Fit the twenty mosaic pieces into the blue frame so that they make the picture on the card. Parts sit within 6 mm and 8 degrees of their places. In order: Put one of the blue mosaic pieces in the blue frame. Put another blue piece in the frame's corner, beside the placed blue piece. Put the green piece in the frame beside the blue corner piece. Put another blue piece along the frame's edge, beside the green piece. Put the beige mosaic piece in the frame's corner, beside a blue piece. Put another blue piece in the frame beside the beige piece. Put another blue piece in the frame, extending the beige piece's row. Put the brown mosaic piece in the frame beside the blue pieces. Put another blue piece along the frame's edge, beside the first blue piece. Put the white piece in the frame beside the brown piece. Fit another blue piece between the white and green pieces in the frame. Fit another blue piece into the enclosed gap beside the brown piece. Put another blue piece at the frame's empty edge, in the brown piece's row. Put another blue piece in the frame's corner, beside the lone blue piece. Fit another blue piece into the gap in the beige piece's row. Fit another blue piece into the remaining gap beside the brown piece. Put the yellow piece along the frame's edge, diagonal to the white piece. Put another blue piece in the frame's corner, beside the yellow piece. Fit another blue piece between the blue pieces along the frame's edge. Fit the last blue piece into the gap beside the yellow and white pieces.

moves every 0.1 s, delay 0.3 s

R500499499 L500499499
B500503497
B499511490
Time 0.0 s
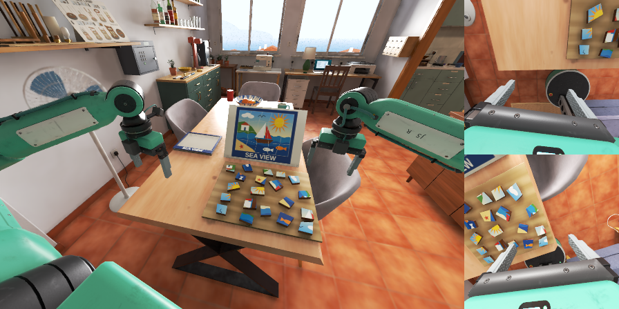C535 R578588356501600500591499459110e627547278 L439584348501600500591499459110e358552308

B499522479
R499499499 B499532469
B499542460
B499550452
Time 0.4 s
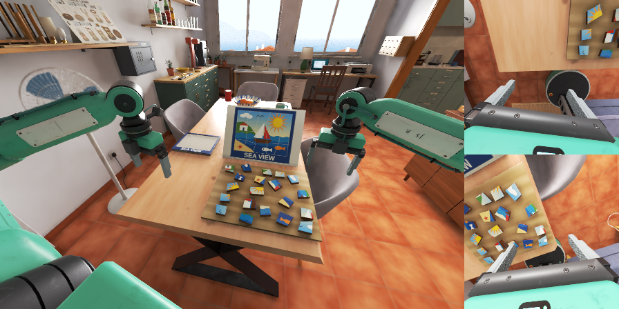C535 R578588357500600500591500459110e626547279 L438584348501600500591499459110e357552307

B500557445
L500499499 B500563439
B500566436
B500568435
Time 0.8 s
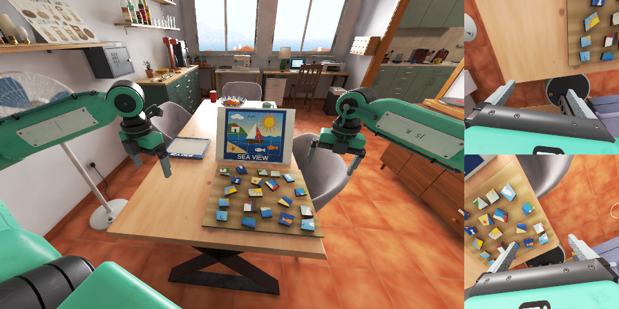C535 R578588357501600500591499459110e628547280 L439584348501600499591499459110e358552304

B500568435
B500565437
B500561441
B500555446
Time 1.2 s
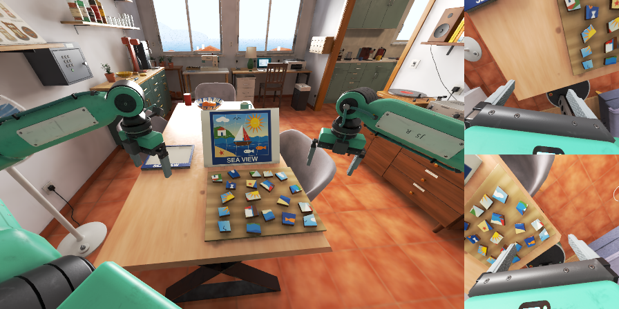C535 R578588357501600500591499459110e627547278 L439584348501600499591499459110e358552308

B500548453
R501499498 B499540461
B499531471
B499520481
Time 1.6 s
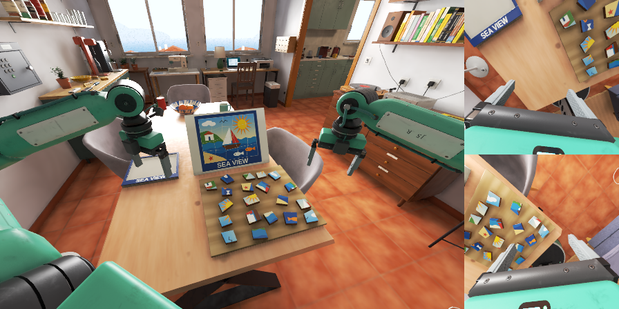C535 R579588356501600500591499459110e629547279 L439584348501600499591499459110e359552304

hold
hold
hold
hold
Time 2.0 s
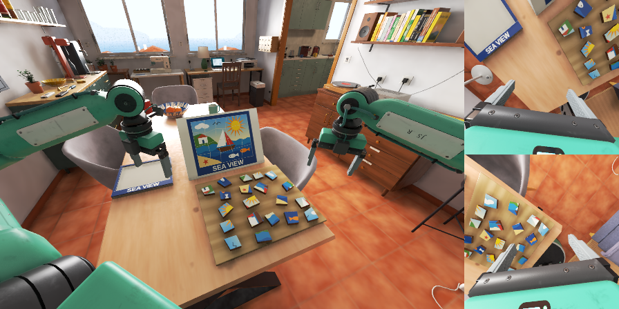C535 R579588356501600500591499459110e628547277 L439584347501600499591499459110e359552307

hold
L499500499
hold
hold
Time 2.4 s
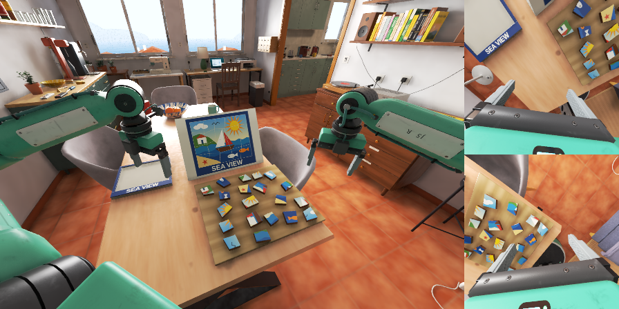C535 R578588356501600500591499459110e627547278 L439584348501600499591499459110e358552308

hold
hold
R501499495 L505501499500502500460
R504498488 L512503499500506500460
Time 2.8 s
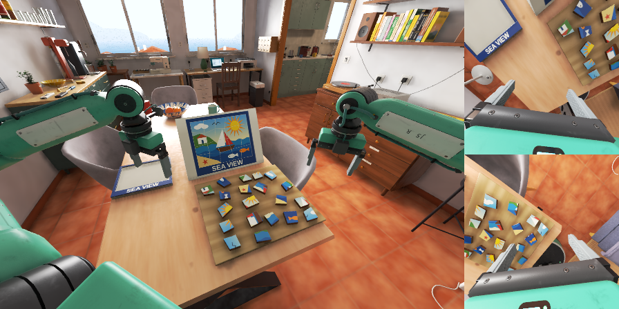C535 R578588356501600500591499459110e627547278 L439584348501600499591499459110e358552308

R509497475 L527508498500515500460
R514497462 L543513498501524500469
R517496453 L554517499501529500500
R518496448 L559520499500532500500e543460539
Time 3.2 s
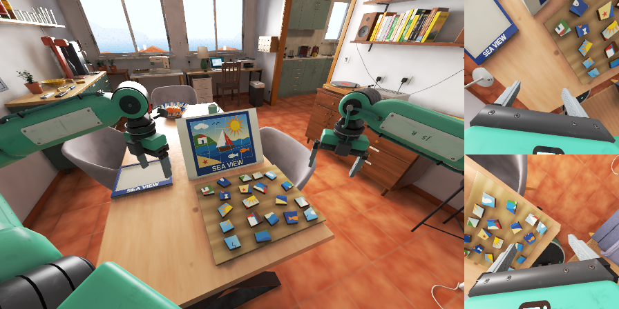C535 R579588353501600500591499459110e628547276 L443585348501600499588499453076e359550309

R517496446 L560521499500533500500e551464541
R517495446 L560520499500533499500e556473540
R518495446 L561521499500534499500e560481539
R518496446 L561521499501534499500e562488536
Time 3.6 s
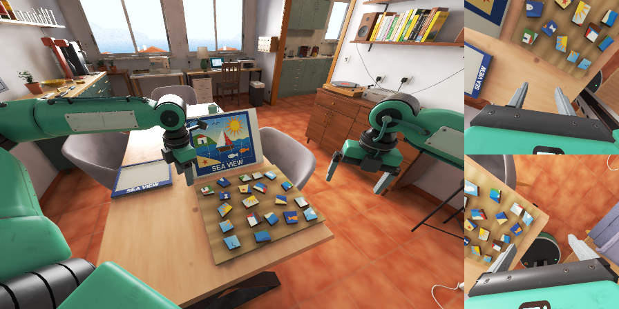C535 R586587333501600501591500459110e640548262 L465594348500600499560499420056e372535323

R518496446 L560520500501534499500e563495533
R517495446 L560520500500534499500e564500529
R516495448 L560521499500533499500e565505525
R515496452 L560521499500533499500e564511522
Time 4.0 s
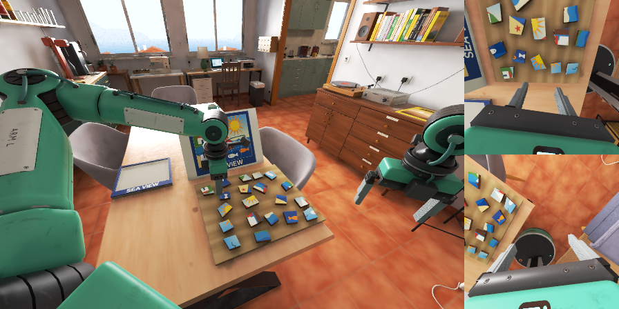C535 R593585311501600501591500459110e650548242 L490603348500600499514500401056e397526339

R513497460 L560520500500533499500e563514518
R509497469 L560521500500533499500e563516513
R505498482 L559521500501533499500e562519509
R502498491 L559521500501534499500e560522505
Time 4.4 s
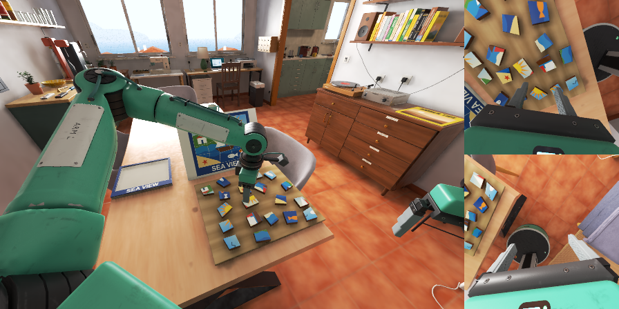C535 R600584290501600501591500459110e656550221 L516612348499600499465499406056e424527350

L559521500500534499500e560524501
L559521500500533499500e559525497
L557519500500532499500
L553518500500530499500
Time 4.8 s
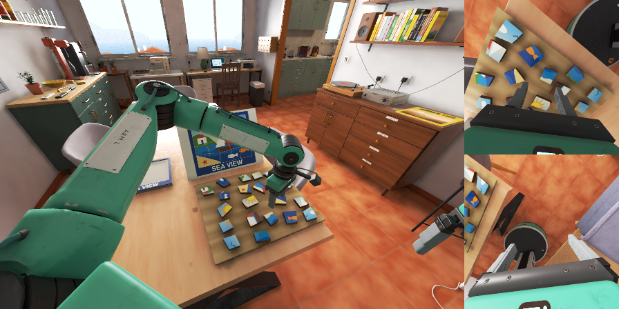C535 R603583283500600500591500459110e657550211 L542622348499600499425499434056e451534355

L542515500501524499500
L532510500501519499500
L519505501501512499500
L508502501e511504496
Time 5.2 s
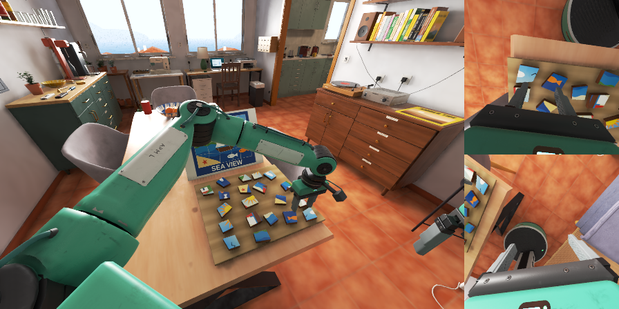C535 R602584283500600500591500459110e656551211 L565631348499600499403499474056e474546352

L502500501500502499500e505500498
L500499500
hold
hold
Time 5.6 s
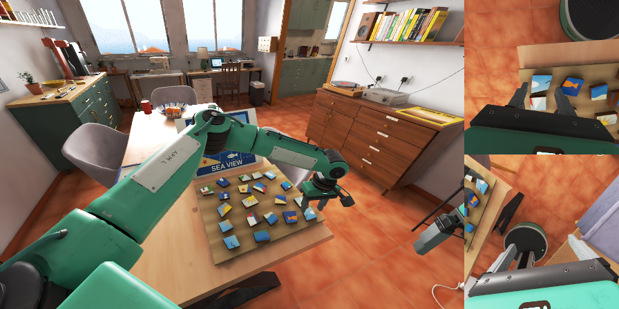C535 R602583283500600500591500459110e656551211 L573633348499600500401499488056e483550349

hold
R498499499
R497498499 L497498500
hold
L498498499
hold
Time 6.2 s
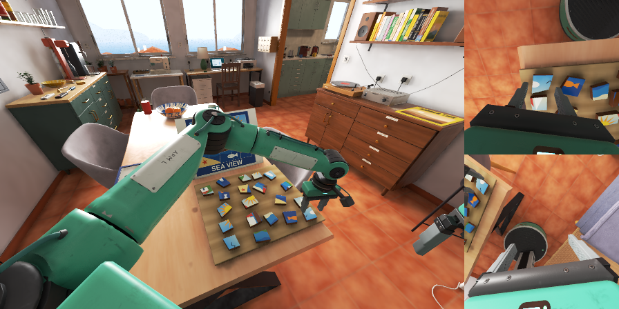C535 R602584283500600500591500459110e656551211 L573633348500600499401500489056e483550349

hold
L500503500
L500507500501499500500
L500511500
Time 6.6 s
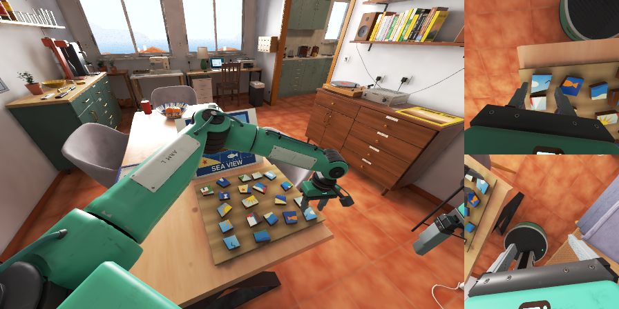C535 R602583283500600500591500459110e656551212 L572633348500600499401500489056e483550349

L500513500501500499500
L499513500
L499510499
L499504500
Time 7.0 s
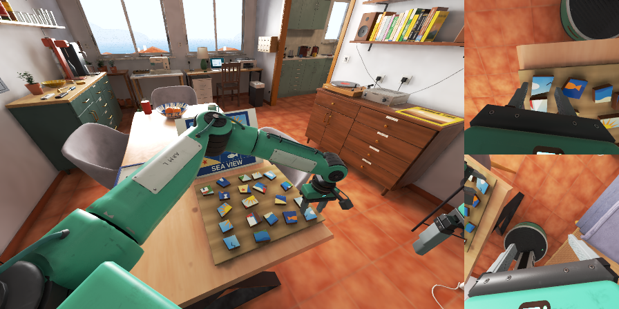C535 R602583283500600500591500459110e656551212 L573637348500600500401500488056e484552349

L499501499
hold
L499499499500500500474
hold
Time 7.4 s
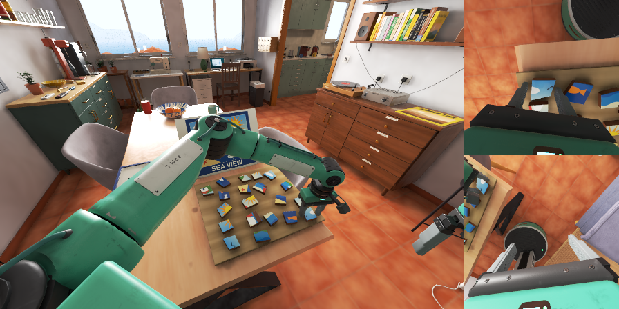C535 R602583283500600500591500459110e656551212 L573640348500600501401501489056e484554349

hold
hold
hold
hold
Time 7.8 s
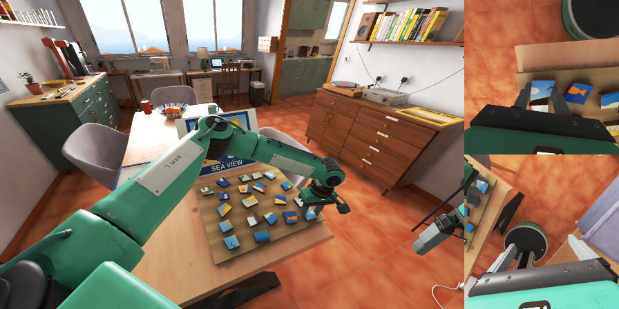C535 R602583283500600500591500459110e656551212 L573641348500600501401500489042e484555349

L498493500
L498487500
L499481500
L498479499500499500500e499487499
L489481499500496500500
L478485500500492500500
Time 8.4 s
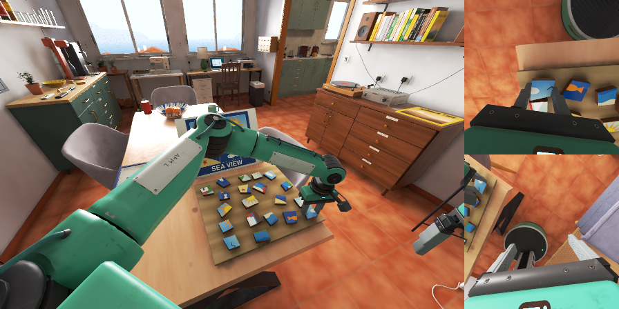C535 R602583283500600500591500459110e656551212 L573636348500600501401501489042e483552349

L460490502500484500500
L444494504500477500500e452486513
L434498505499473500500e443486512
L432499505499471500500e440489509
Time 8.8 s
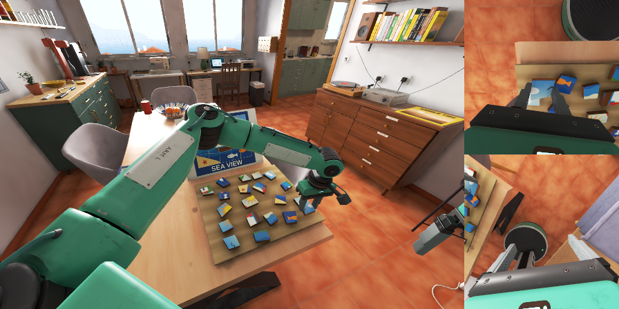C535 R602583283500600500591500459110e656551212 L567630348500600501402501480042e479547351

L431499507500471500500e439490505
L431499509500471501500e438491501
L431499510500471501500e437494497
L432500511500471500500e437498493
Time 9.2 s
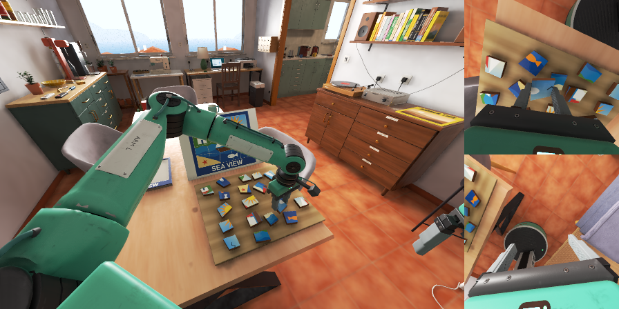C535 R602583283500600500591500459110e657551211 L539629350501600501418501443042e455541356

L432500513500471500500e436500489
L431500515499471501500e435500484
L432499516499471501500e438503480
L433499517500471500500e436514476
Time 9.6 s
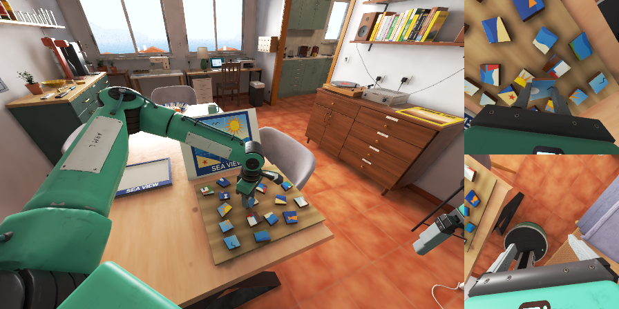C535 R602583283500600500591500459110e657551211 L507629356501600501454501411042e420538353

L433499519500471500500e436521472
L434500520500471501500
L435500522500471501500
L435499524500471501500
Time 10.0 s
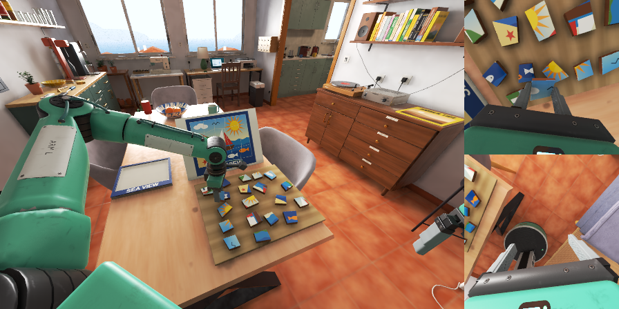C535 R602583283500600500591500459110e657551211 L482629362501600500491500400042e399540346

L435499525500471501500
L436498526501471501500
L437499528501471501500
L438499529500471500500
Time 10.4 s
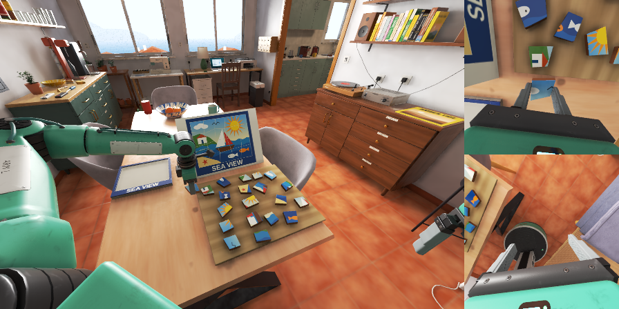C535 R602583283500600500591500459110e657551212 L454629372500600500533500406042e377548331

L439499530500471500500
L440500531500472501500
L440501533501471501500
L442502534501471501500
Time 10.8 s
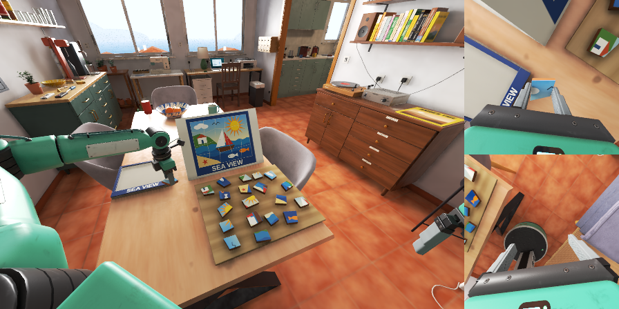C535 R602583283500600500591500459110e657551212 L428629384501600500570499428042e365555319

L443503535500471500500e506496507
L444504537500472500500
L447503538501472501500
L451504535501474501500
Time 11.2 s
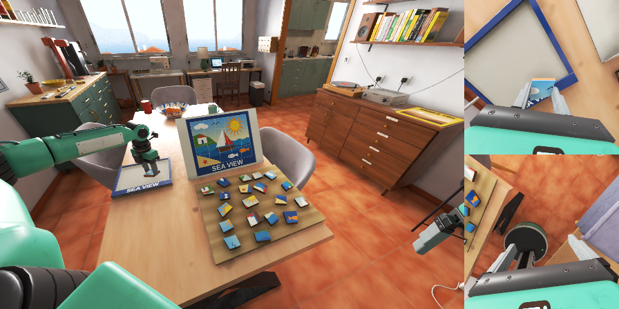C535 R602583284500600500591500459110e657551212 L402631398500600499593500464042e362557315

L460503530501479501500
L470501523501484501500
L484499514501490501500
L493499507
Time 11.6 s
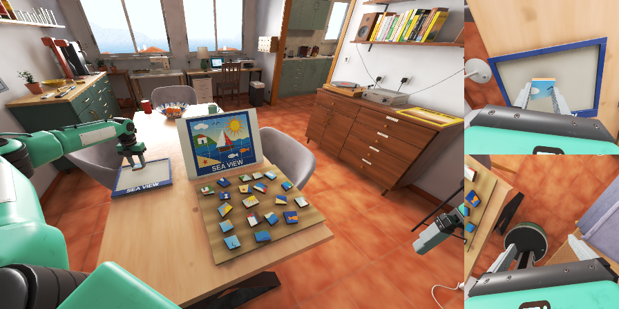C535 R602583283501600500591499459110e657551211 L377633414500600499600500506042e369556324

L498498503501499500500
L500498500
hold
hold
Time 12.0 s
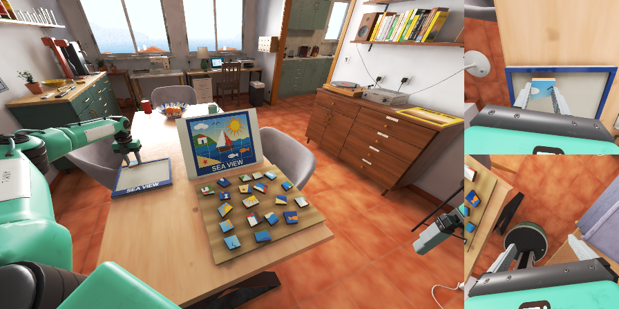C535 R602583283501600500591500459110e657551211 L372634419499600500599501515042e372557327

hold
hold
L502498498
hold
L502498498
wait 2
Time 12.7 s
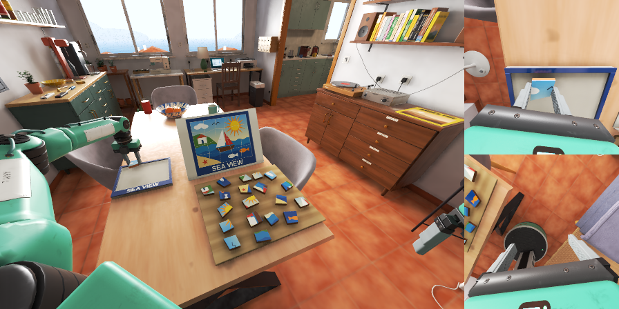C535 R602583283501600500591500459110e657551211 L373634419500600500599500516042e372557327

L500498499
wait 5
L500500500500500501500
L499501500501500501500e504496505
L499501501501500501500e503498502
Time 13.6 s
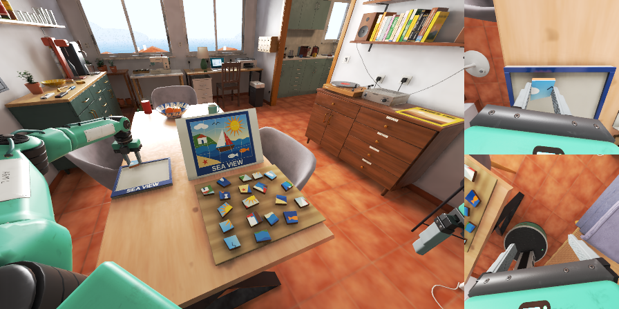C535 R602583283501600500591500459110e657551211 L373633418500600500599500516042e372557327

L499500501e503500502
L499502499
L501503499
L501504499
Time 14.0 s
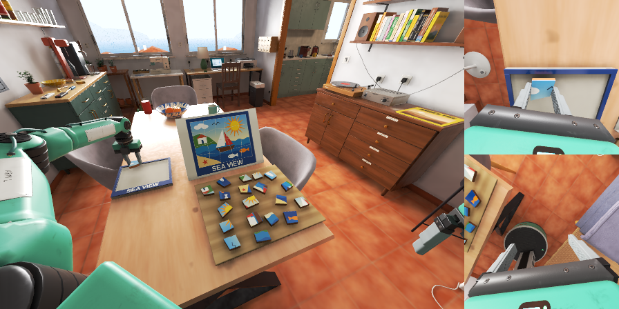C535 R602583283501600500591500459110e657551211 L372635419498600501599501516042e372556328

L501503499
L501503499
L500503499
L500503500
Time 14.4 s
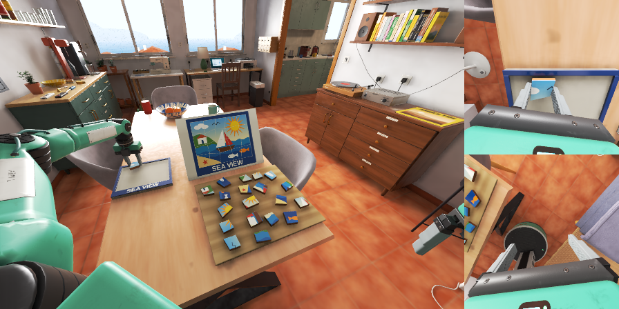C535 R602583283501600500591500459110e657551211 L372637419498600501599501516042e373557328

L500503500
L500504499
L500503498
L500498499
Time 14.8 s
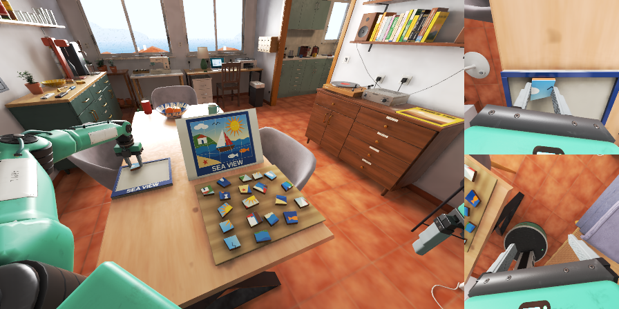C535 R602583283501600500591500459110e657551211 L372639420498600501599501516042e373558329

hold
hold
hold
hold
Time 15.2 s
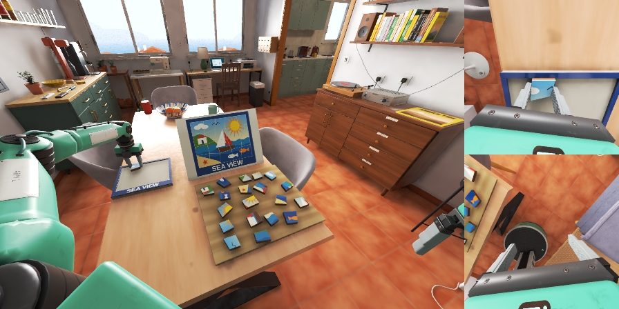C535 R602583283501600500591500459110e657551211 L372639420499600501599501516042e374558329

hold
L501498498501500500510
L501498498501500500508
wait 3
L500499499
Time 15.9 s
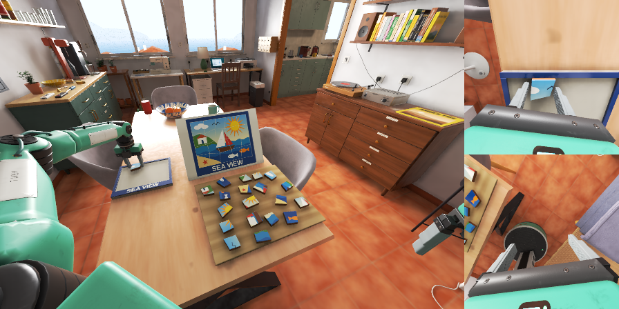C535 R602583283501600500591500459110e657551211 L372639419499600502599501516052e373558329

hold
hold
hold
hold
L500494499
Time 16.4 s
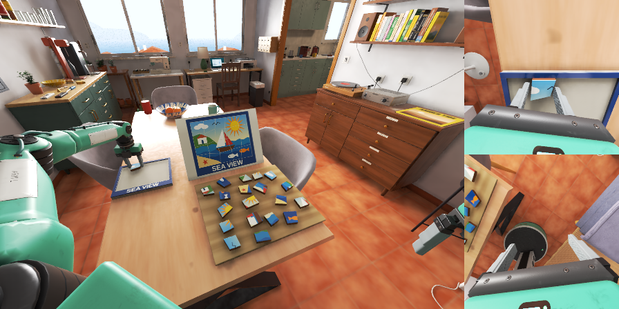C535 R602583283501600500591500459110e657551211 L372640420499600502599501516050e373558329

L501489498500500500503
L502483497
L505481493500499500500
L515483483500498500500
L526487471500497501500
L538491462500497501500
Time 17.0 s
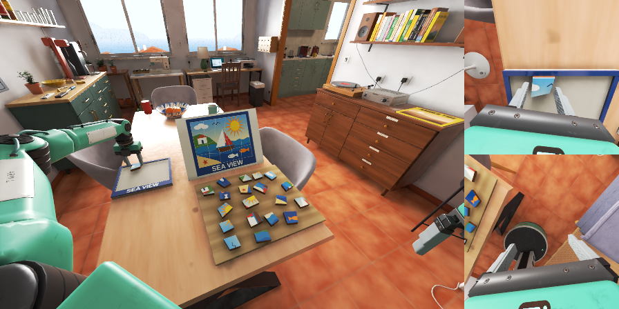C535 R602583283501600500591499459110e657551211 L372636419499600502599501516053e372557328

L546494458500497500500
L552497458499496499500
L555499461499496499500
L558500464500496500500e500497498
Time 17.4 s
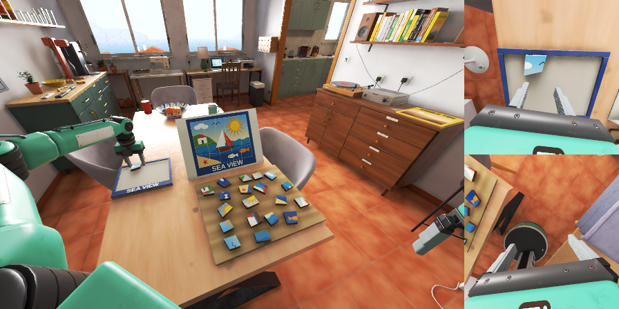C535 R602583283501600500591500459110e657551212 L386630407498600502598502520053e362557316

L560499467500496500500
L562499472499496499500
L563500475499496499500
L565500481500496499500e524487529
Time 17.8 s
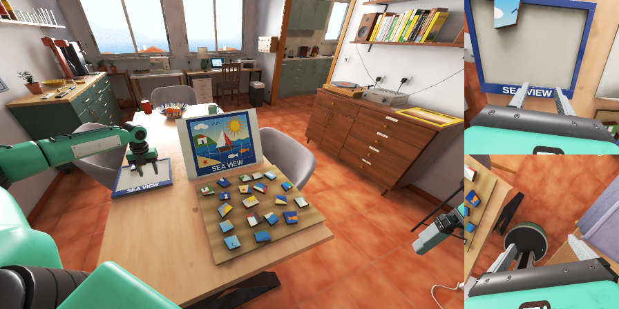C535 R602584284501600500591499459110e657551212 L406631393498600502597501525053e360558313

L566500484500496499500e531485535
L566498489500496499500
L567499492499496499500
L567500497499496499500
